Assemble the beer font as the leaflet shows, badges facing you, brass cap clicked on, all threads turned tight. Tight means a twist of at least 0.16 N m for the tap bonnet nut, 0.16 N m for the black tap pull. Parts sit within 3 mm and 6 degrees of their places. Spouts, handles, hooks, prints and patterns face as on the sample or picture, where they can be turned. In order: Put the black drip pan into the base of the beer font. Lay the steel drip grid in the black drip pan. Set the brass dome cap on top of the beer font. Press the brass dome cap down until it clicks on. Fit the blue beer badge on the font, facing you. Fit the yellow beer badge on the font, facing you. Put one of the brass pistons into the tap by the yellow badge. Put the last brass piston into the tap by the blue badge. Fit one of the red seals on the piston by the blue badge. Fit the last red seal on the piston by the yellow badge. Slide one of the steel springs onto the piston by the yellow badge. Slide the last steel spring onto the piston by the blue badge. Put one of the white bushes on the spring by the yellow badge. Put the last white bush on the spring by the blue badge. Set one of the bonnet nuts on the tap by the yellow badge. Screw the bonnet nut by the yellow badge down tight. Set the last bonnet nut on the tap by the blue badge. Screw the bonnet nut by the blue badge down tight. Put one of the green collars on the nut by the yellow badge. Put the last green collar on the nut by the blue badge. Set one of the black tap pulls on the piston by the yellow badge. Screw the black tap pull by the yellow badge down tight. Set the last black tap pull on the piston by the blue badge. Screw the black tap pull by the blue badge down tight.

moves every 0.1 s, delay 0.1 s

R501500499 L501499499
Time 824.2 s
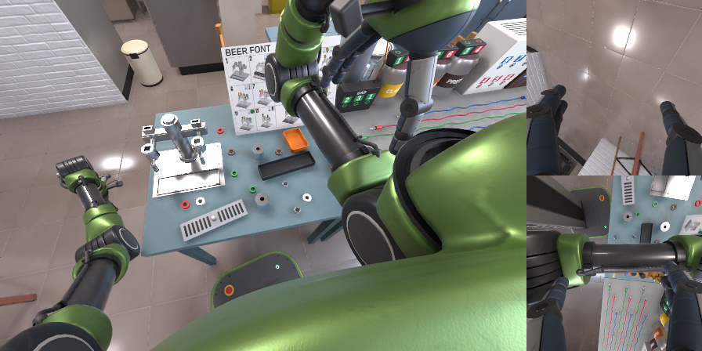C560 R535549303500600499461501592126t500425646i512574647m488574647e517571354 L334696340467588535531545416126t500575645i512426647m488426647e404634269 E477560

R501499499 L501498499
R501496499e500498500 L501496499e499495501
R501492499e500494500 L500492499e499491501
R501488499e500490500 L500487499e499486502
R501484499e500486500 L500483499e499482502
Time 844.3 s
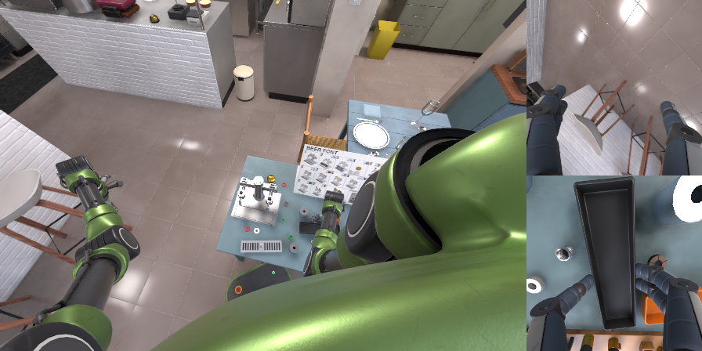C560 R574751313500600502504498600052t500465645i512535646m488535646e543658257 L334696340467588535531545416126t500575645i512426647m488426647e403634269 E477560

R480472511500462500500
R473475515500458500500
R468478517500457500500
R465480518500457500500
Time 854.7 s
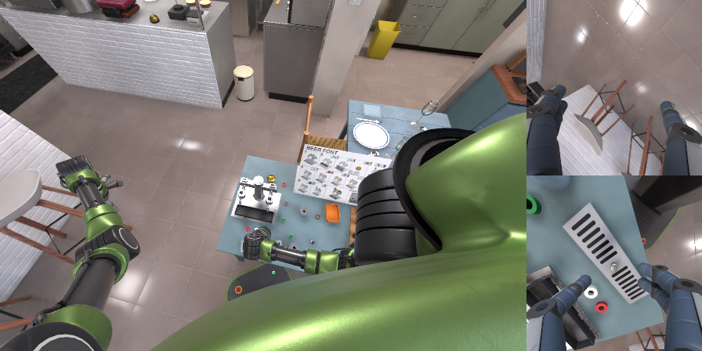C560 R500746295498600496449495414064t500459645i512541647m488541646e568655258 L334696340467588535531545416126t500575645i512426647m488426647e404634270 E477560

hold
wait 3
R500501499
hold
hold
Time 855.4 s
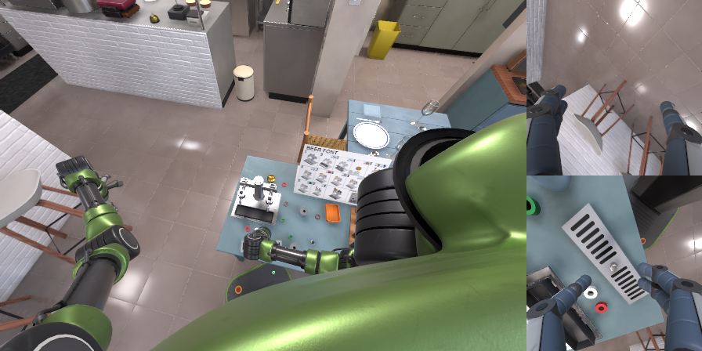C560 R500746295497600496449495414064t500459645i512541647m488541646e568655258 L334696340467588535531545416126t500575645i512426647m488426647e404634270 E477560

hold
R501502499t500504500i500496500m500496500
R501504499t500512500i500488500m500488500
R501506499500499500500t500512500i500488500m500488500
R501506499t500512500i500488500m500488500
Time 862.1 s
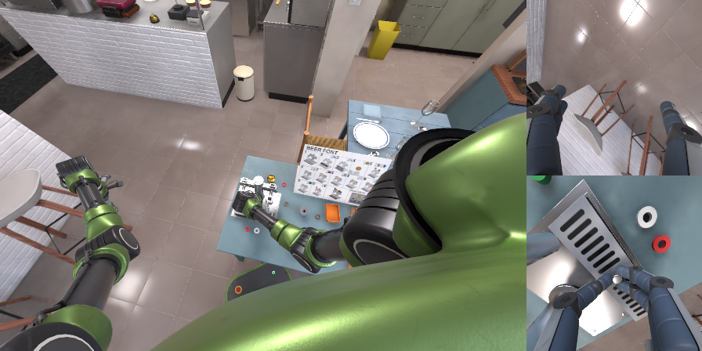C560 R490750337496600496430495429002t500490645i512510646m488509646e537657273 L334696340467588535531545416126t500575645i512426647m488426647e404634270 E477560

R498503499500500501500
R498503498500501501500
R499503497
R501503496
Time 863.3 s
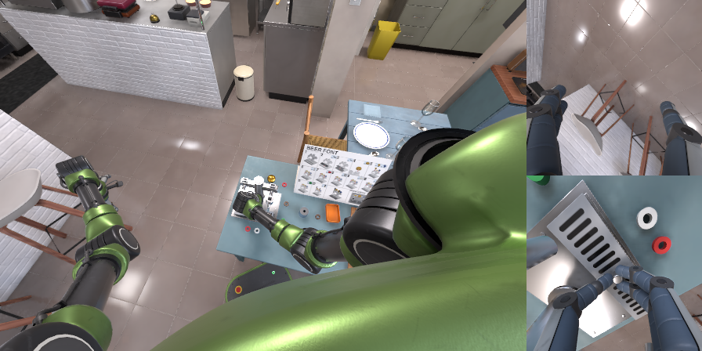C560 R491751337496600496430494429002t500491644i512510646m488510646e538657273 L335696340467588535531545416126t500575645i512426647m488426647e404634269 E477560

R500501502500499500500
R499501501
R498500500
R499499499
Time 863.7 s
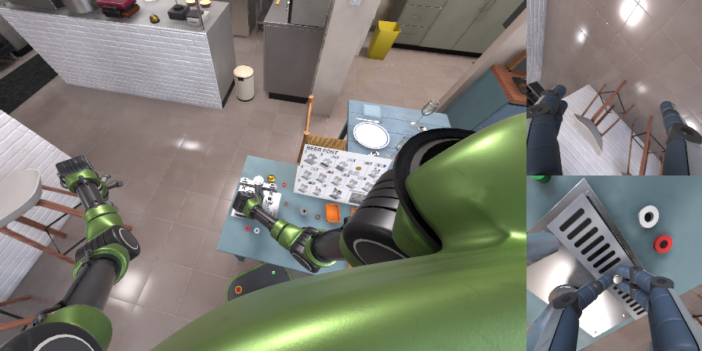C560 R490751338496600496430495428002t500491644i512510646m488510646e537657274 L334696340467588535531545416126t500575645i512426647m488426647e404634270 E477560

R501499498t500503500i500494498
hold
hold
hold
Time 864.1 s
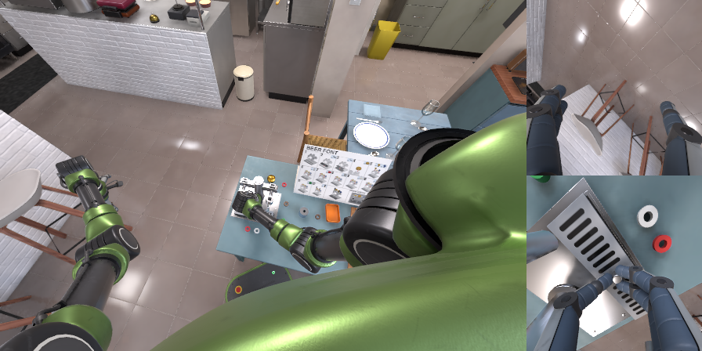C560 R490750337496600496430495428002t500490645i512510646m488509646e537657273 L335696340467588535531545416126t500575645i512426647m488426647e404634269 E477560

Rt500503499i500496498m500497499
Rt500501500i500499500m500499500
Rt500499500i500501500m500501500
Rt500497500i500502500m500502500
Rt500496500i500503500m500503500
Rt500495500i500504500m500505500
Rt500491500i500507500m500508500
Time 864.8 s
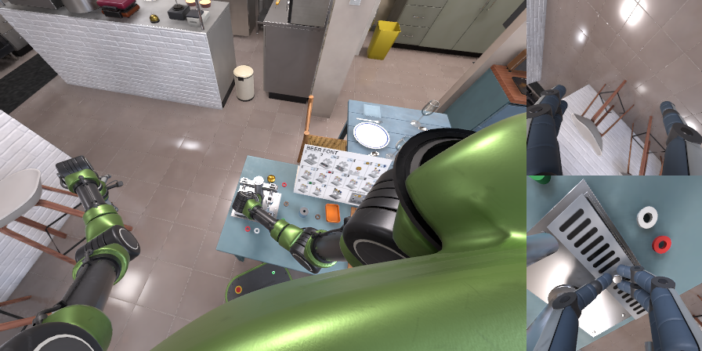C560 R490750337496600496430495428009t500487645i512514647m488513646e537657273 L335696340467588535531545416126t500575645i512426647m488426647e404634269 E477560

Rt500491500i500505500m500505500
R501499499t500492500i500503500
R501498499t500491501i500504500m500504500
R501493499t500483500i500512500m500512500
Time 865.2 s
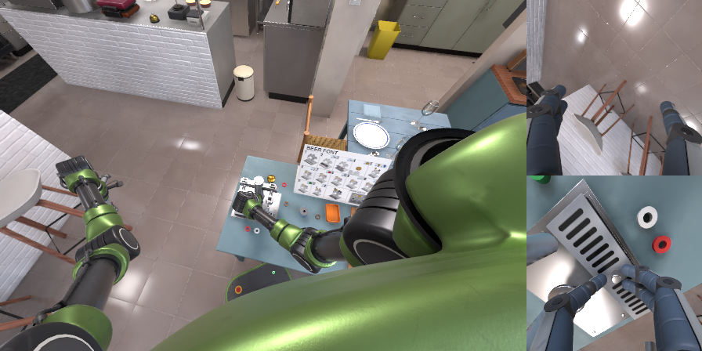C560 R490750337496600496430495428022t500479645i512518647m488518646e538657273 L335696340467588535531545416126t500575645i512426647m488426647e404634269 E477560

R501485500t500481500i500519500m500519500
R503470502500497500500t500487500
R506457504500493500500t500495500m500510500
R511447510500489500500
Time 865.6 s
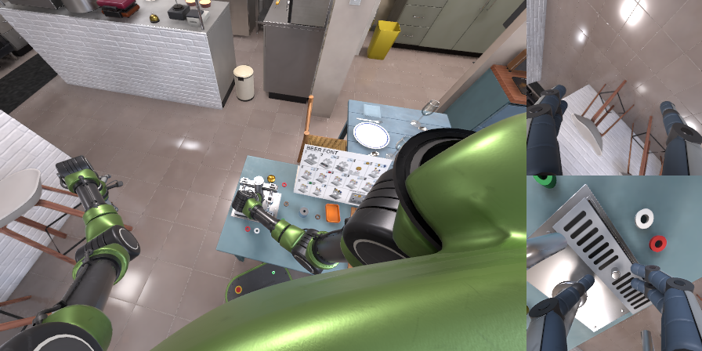C560 R491744337496600496432495427057t500461645i512535647m488535647e541658270 L335696340467588535531545416126t500575645i512426647m488426647e404634269 E477560

R517445516501487500500
R523447524501487500500
R528451530501487500500
R531457537501486499500
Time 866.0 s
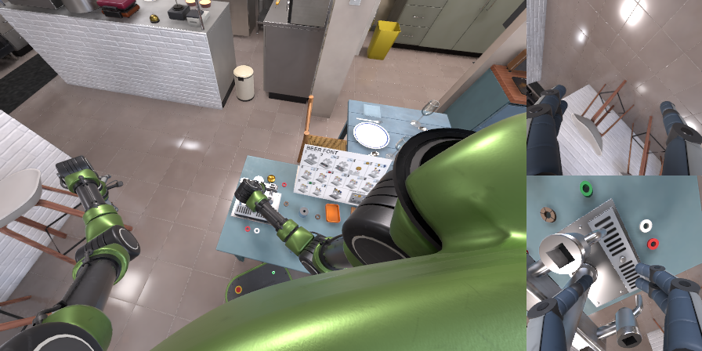C560 R496725344497600496443495418059t500461645i512537647m488537647e545658267 L334696340467588535531545416126t500575645i512426647m488426647e404634269 E477560

R532464542501486499500
R533474548501485499500
R533485551501485499500
R530501553501485499500
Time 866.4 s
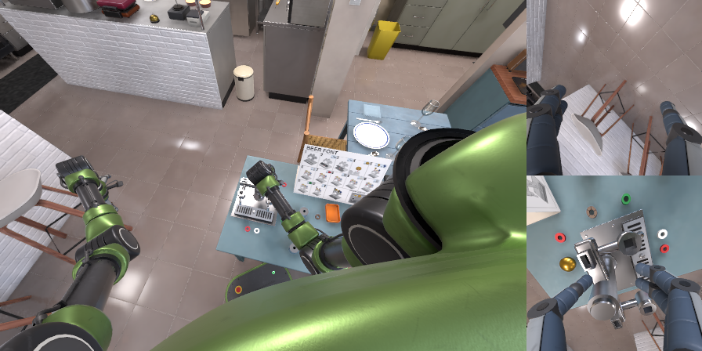C560 R507713358498600495459495409059t500461645i512537647m488537647e543658271 L334696340467588535531545416126t500575645i512426647m488426647e404634269 E477560

R526515552501485500500
R519530548501485500500
R513540543502485500500
R506549537502486500500
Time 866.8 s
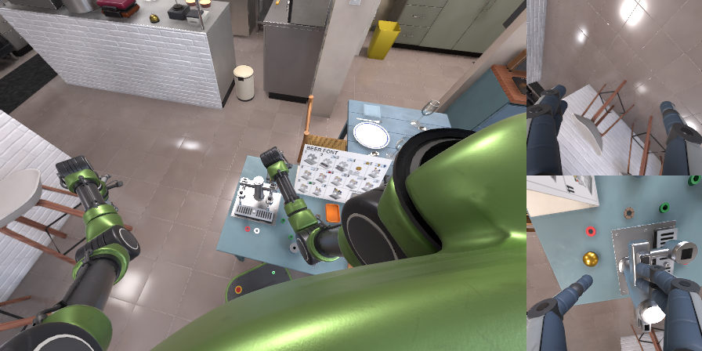C560 R516721378499600495478495403059t500461645i512537647m488537647e540656282 L334696340467588535531545416126t500575645i512426647m488426647e404634269 E477560

R501554530502487500500
R497555523501487500500
R495553517501488500500
R496542510501489500500
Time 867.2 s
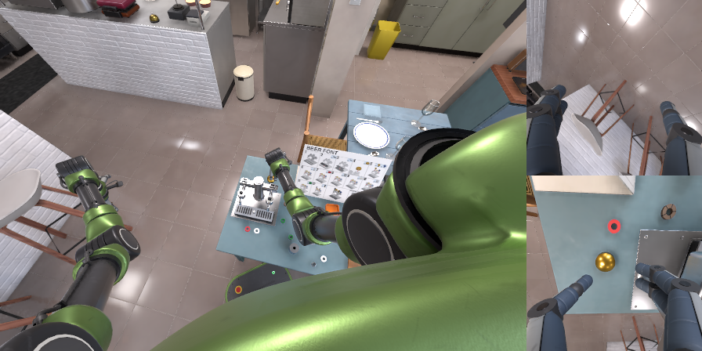C560 R516738387499600496492496400059t500461645i512537647m488537647e538652295 L334696340467588535531545416126t500575645i512426647m488426647e404634269 E477560

R497530505501491500500
R499515501
hold
hold
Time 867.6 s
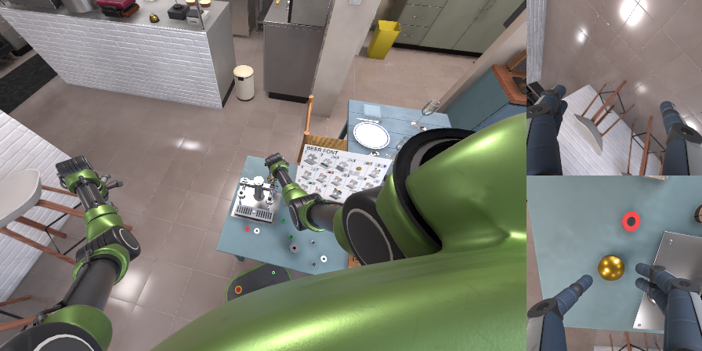C560 R515748389500600496502496400059t500461645i512537647m488537647e536650300 L335696339467588535531545416126t500575645i512426647m488426647e404634269 E477560

hold
hold
R499505501
R498510502501499500500
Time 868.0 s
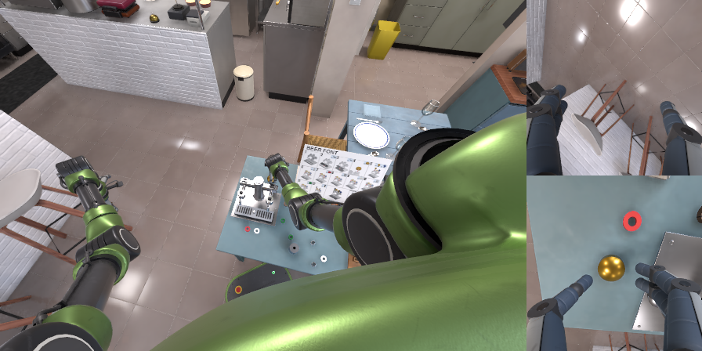C560 R515749390500600497502497400059t500461645i512537647m488537647e536650301 L335696340467588535531545416126t500575645i512426647m488426647e404634269 E477560

R498516502
R499519501
R500519500
R500515500
